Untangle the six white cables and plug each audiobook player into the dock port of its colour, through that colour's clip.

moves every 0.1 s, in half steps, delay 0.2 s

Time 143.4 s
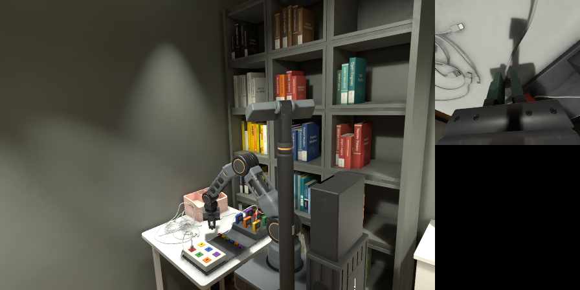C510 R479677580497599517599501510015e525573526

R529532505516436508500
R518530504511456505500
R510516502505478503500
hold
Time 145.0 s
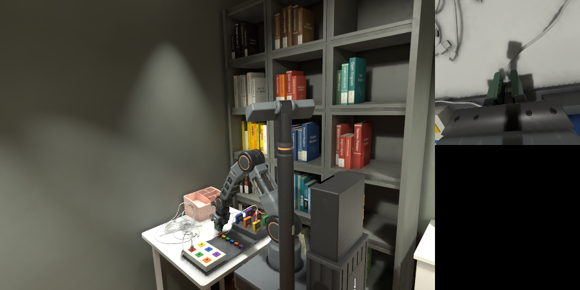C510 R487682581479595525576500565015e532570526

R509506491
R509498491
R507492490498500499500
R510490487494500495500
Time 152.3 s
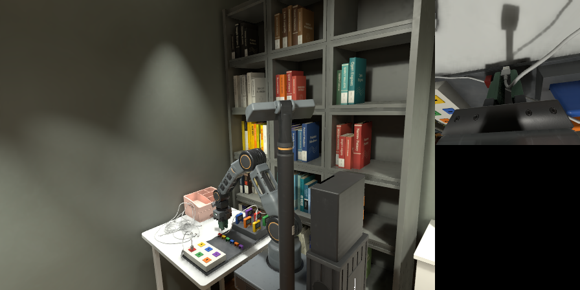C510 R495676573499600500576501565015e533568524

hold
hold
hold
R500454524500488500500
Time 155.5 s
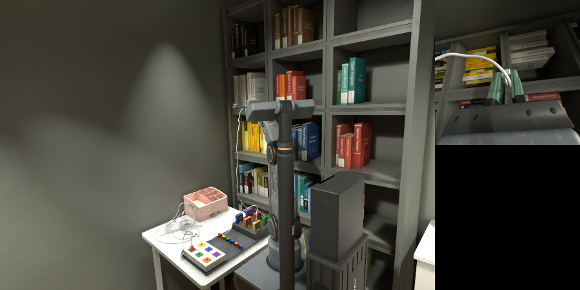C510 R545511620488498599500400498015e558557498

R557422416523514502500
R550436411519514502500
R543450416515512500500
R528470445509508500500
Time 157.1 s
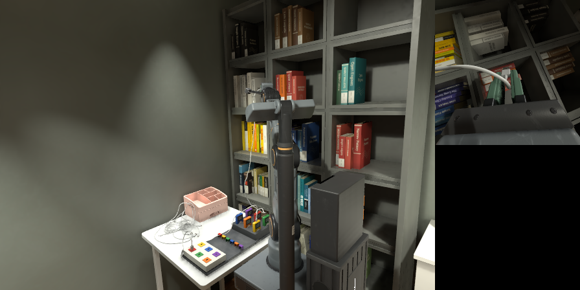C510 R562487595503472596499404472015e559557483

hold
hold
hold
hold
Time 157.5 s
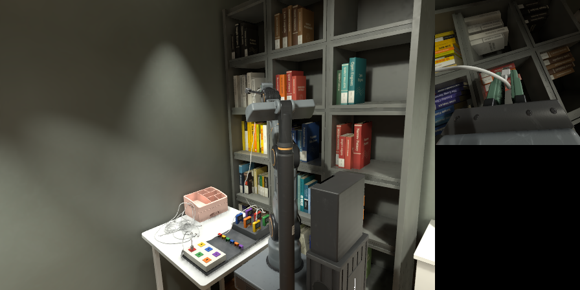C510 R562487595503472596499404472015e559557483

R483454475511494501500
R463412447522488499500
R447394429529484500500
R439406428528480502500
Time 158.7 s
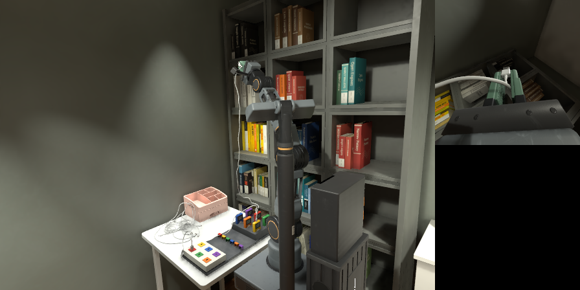C510 R527459557463446576525416452015e564557479

R379500428501446498500
R376506436499450497500
R372518443496454494500
R373530450495458491500
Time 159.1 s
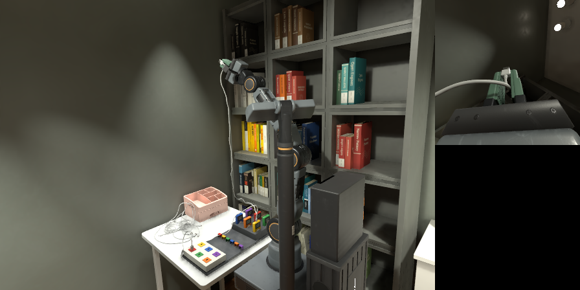C510 R501458540436446554542416466015e567557484

R375544455493464486500
R380558460492470483500
R385570462491474481500
R393580466490478478500
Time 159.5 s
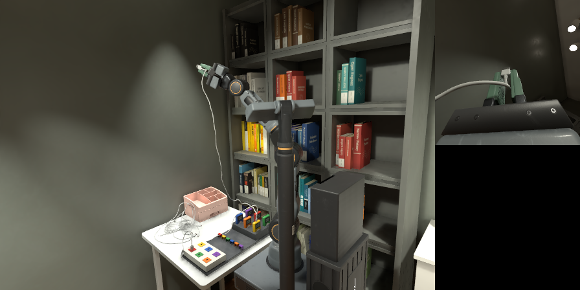C510 R479465532422452540543412479015e564557489

R397590470491480476500
R405596471492482474500
R416602477491486472500
R423610484492490470500
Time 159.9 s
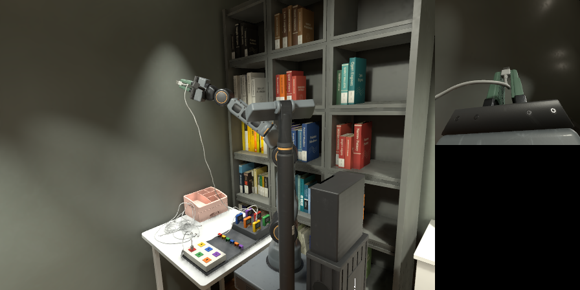C510 R457481524410467529532406490015e561556491

R433616493491494467500
R438622504489496462500
R445622514487500457500
R449626525487502452500
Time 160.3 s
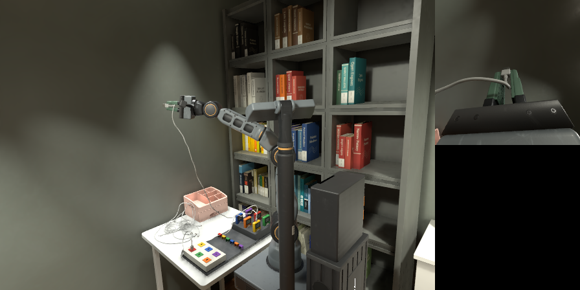C510 R442504522404489525510401497015e559556491

R457628531485504447500
R462628535483506441500
R468628540483506441500
R474626543482506443500
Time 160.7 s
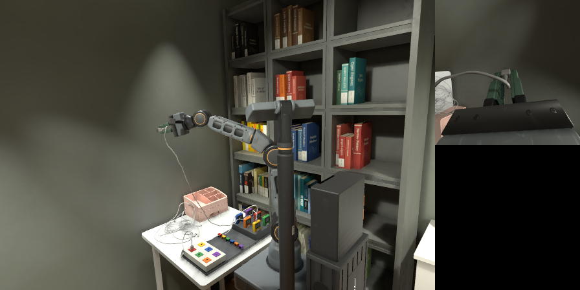C510 R432531526407526525475404507015e552557493

R481616542484508449500
R488602536485508456500
R493568525491504472500
R497530512
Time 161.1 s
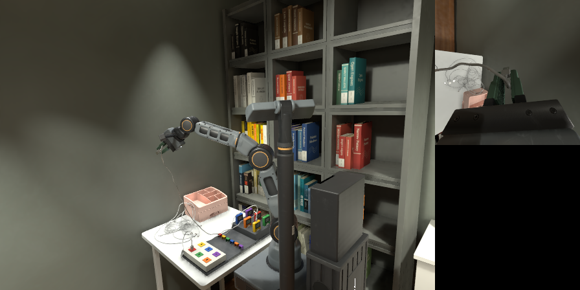C510 R427556535426562524441422520015e539559498

R501506503
hold
hold
hold
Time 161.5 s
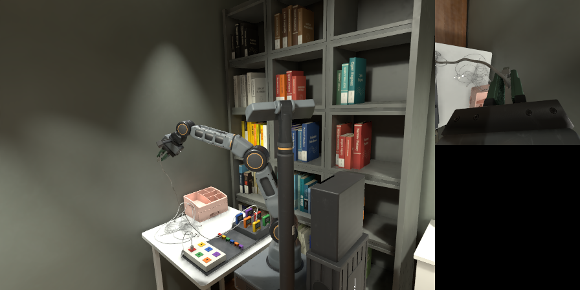C510 R426562537431569523435428522015e534561500

hold
hold
hold
hold
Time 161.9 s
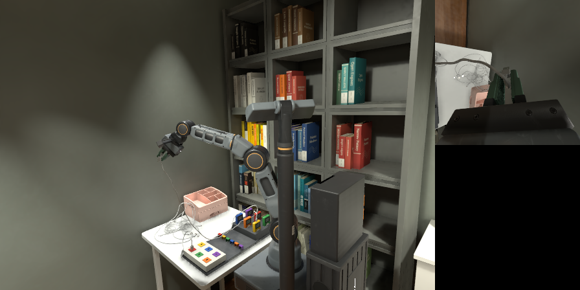C510 R426562537431569523435428522015e534561500

hold
hold
R527456499505502518500
R551412499513504535500
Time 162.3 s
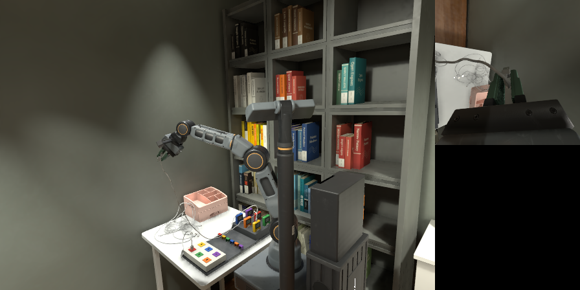C510 R426562537431569523435428522015e534561500

R572384498517506545500
R569388499518506546500
R567392498518506546500
R573388499519506549500
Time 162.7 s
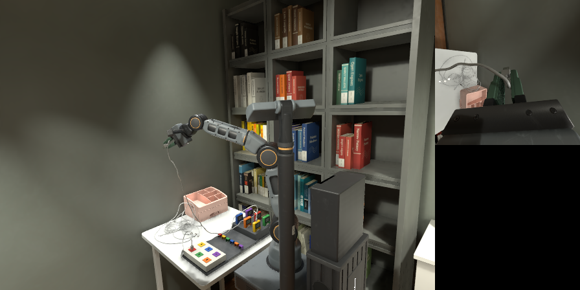C510 R436545537418548530455412517015e547557496

R573390499520506547500
R573392499521506545500
R578392499518508542500
R579394501515508538500
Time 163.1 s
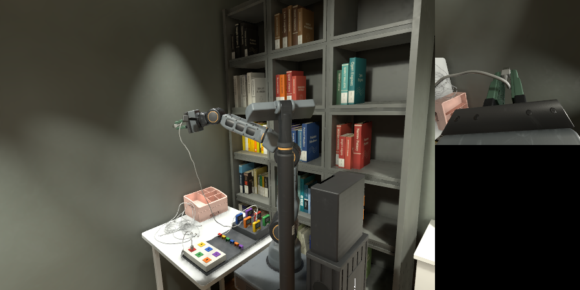C510 R453519537408509539491400503015e566557488

R579396501515510534500
R581400500515510529500
R584400499514512526500
R584400499513512524500
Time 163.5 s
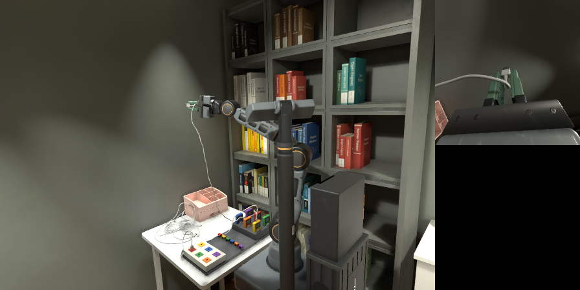C510 R468500537411485544514401494015e572558485

R585402502514514522500
R588404501514516522500
R590404502513518524500
R590404500515520525500
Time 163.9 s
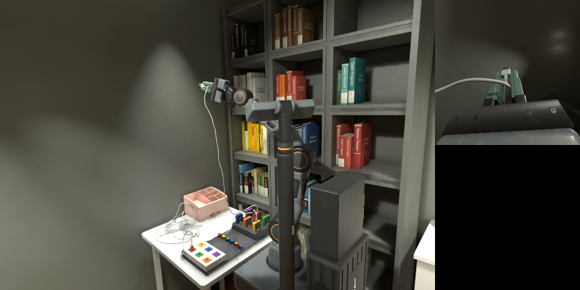C510 R488477537421464550530407480015e574559481

R590406502520522524500
R592408501521524525500
R587416503521524525500
R576430502520524523500
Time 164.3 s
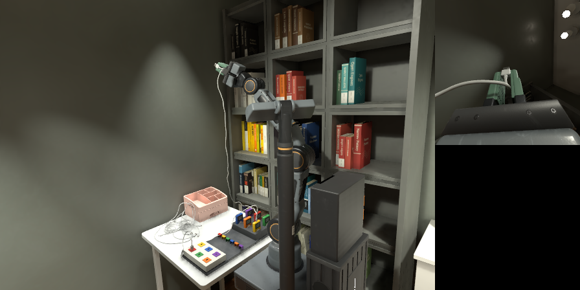C510 R504460537435447554540415466015e572558481

R547456502514516513500
R522478501
R506494501
hold
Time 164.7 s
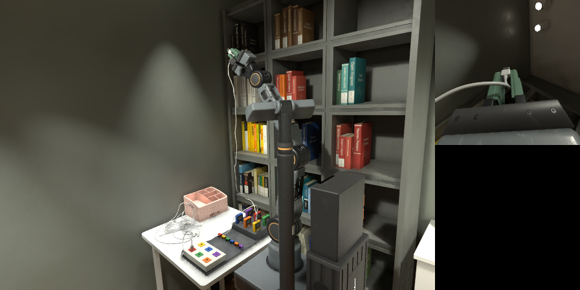C510 R517447537449434555545425451015e567557483

hold
hold
hold
hold
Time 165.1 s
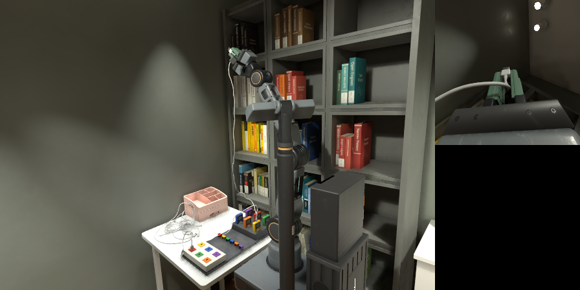C510 R518447537450434555545425451015e566557483

hold
hold
hold
hold
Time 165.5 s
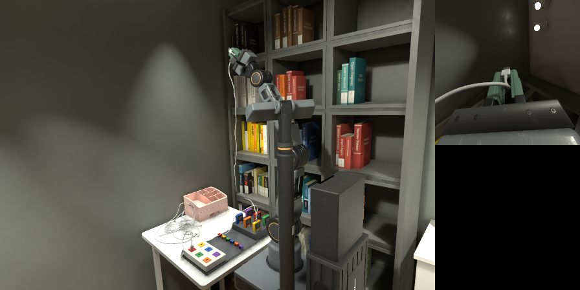C510 R518447537449434555545425451015e566557483

hold
hold
R458506456498472499500
R416512410497444497500
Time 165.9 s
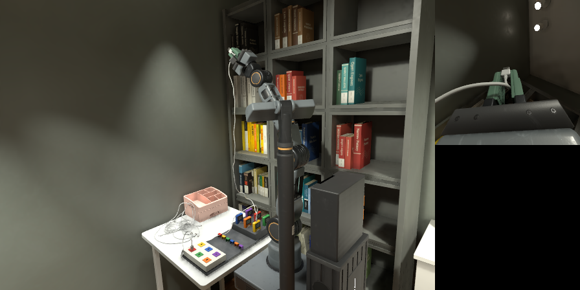C510 R518447537449434555545425451015e566557483

R395518385496432494500
R396524386497434492500
R395532385497438488500
R396536386498442486500
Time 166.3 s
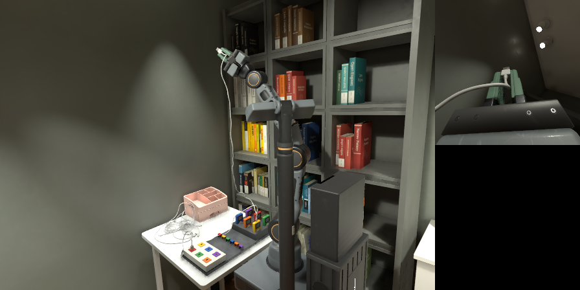C510 R502450521432436535557423472015e570557485

R397542388497450483500
R396546392498456481500
R399550394500462480500
R399554398502466481500
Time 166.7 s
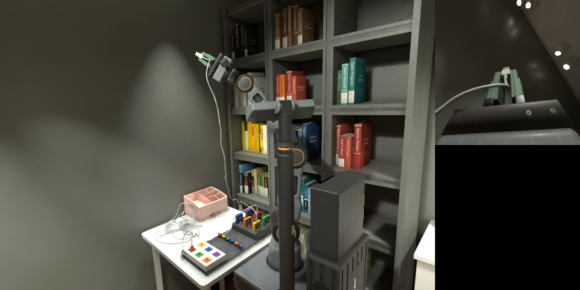C510 R481458498417445508555417496015e569557490

R398560402502470481500
R399564405502474481500
R402570408503478479500
R406574412505480480500
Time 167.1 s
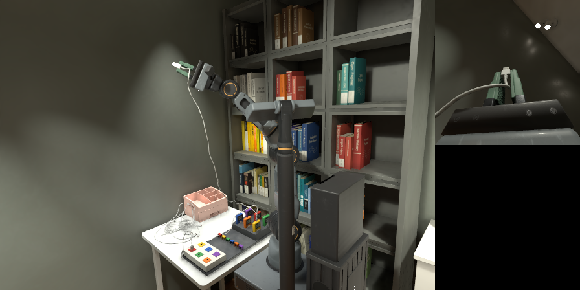C510 R461469478411456488543410506015e560556492

R409582416506482478500
R411588421506486477500
R415594426507488475500
R417600431508490473500
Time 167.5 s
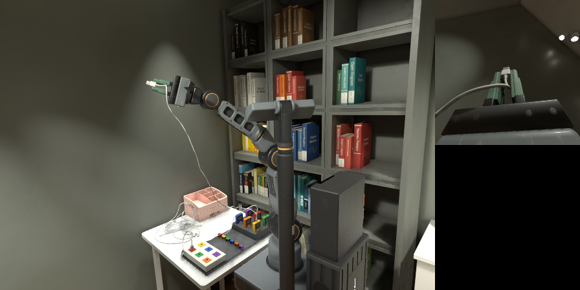C510 R441485460408470475529405508015e549557489

R418606440510494469500
R418610449511496467500
R418614458510496465500
R417616466511498463500
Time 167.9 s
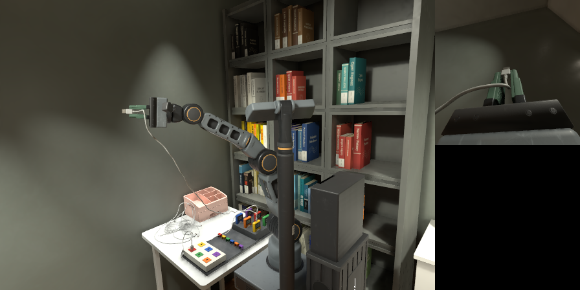C510 R424506446406492468508400502015e538560484

R420618472512500466500
R422622477512500470500
R428624480509500476500
R431626481508502477500
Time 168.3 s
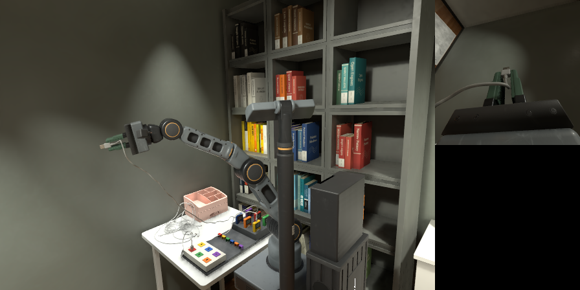C510 R407531438407518467483402494015e523566479

R436628486506502478500
R440630492506502478500
R445630505507502479500
R450630517508504477500
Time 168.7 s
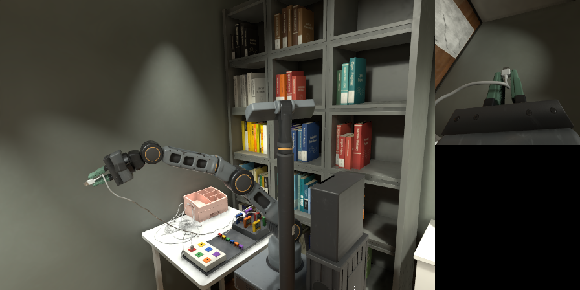C510 R393557435411534470467406489015e512574475

R454626527507506475500
R462612531506508477500
R474574523505506485500
R490534513
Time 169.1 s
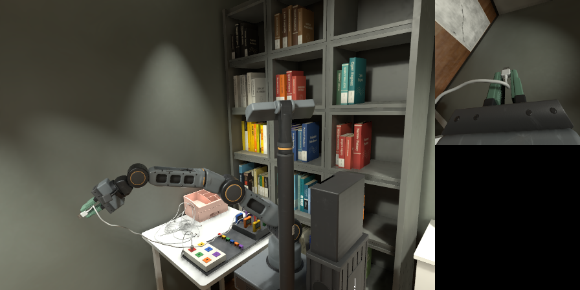C510 R383584438417550475452414485015e503583474

R498508504
hold
R500500500
hold
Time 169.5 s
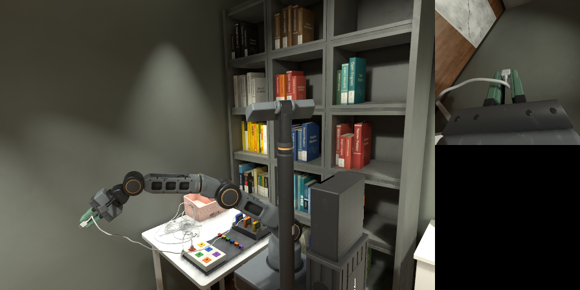C510 R380591441419554477448416485015e499587475

hold
hold
hold
hold
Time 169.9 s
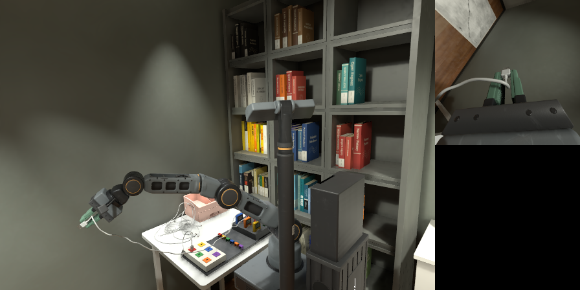C510 R380591441419554477448416485015e499587475

hold
hold
hold
hold
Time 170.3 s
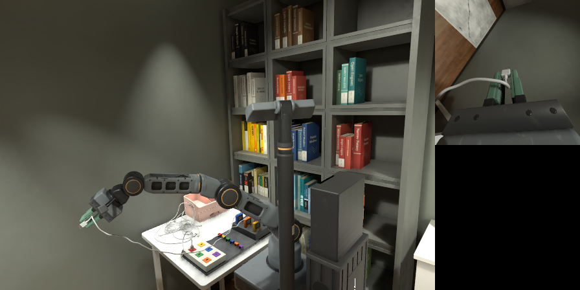C510 R380591441419554477448416485015e499587475

hold
hold
R510452522497502507500
R519404544495506515500
R530374560495508520500
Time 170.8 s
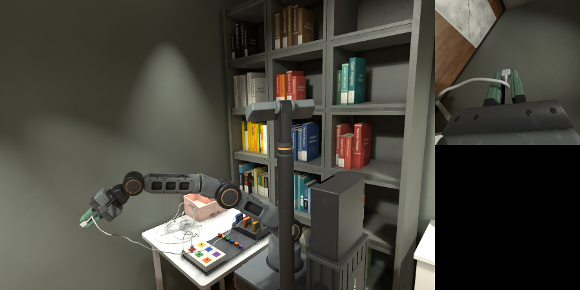C510 R380591441419554477448416485015e499587475

R530384560496508518500
R528390564496510518500
R531390572496510518500
R533394577496512518500
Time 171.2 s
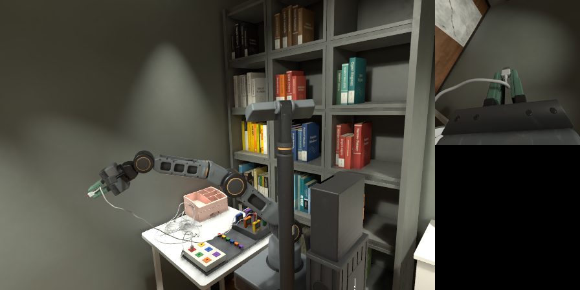C510 R386567453412542480459409491015e506578479

R535400582497514516500
R540412589499516513500
R542424599500516509500
R544440609500518504500
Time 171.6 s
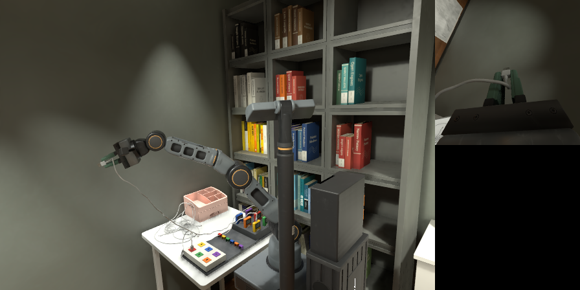C510 R393545469406531487469405496015e512572485

R546452614500520500500
R547464617500522500500
R549472622501524503500
R551476623501524507500
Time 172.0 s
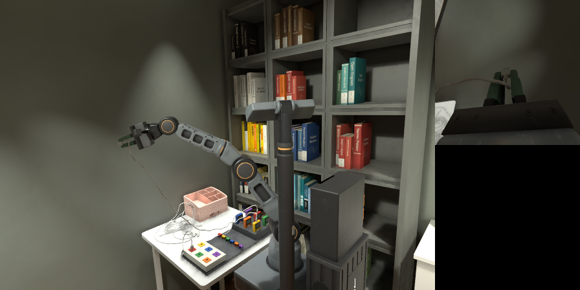C510 R402533492404528500472404500015e519567491

R550478625500526509500
R548480624500526509500
R548484626503526508500
R548484624503526508500
